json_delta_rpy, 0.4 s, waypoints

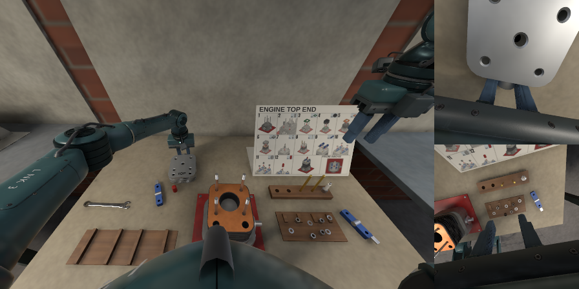R 377 -333 320, 0 0 -100, -1 -100 0, 41. L 606 157 23, 0 1 -100, -10 100 1, 28. Base. Head 0 41. Camera 114 0 528, 75 0 -66, 0 -100 0

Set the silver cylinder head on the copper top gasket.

{"right": {"position": {"x": -0.1, "y": 0.6, "z": 0.1}, "rotation": {"roll": 0.4, "pitch": -0.2, "yaw": 0.1}}, "left": {"position": {"x": -8.6, "y": -23.1, "z": 1.7}, "rotation": {"roll": -0.1, "pitch": 0.0, "yaw": -6.3}, "grip": 0.00}, "base": {"forward": -0.6, "left": 0.2, "turn_left": 0.0}}
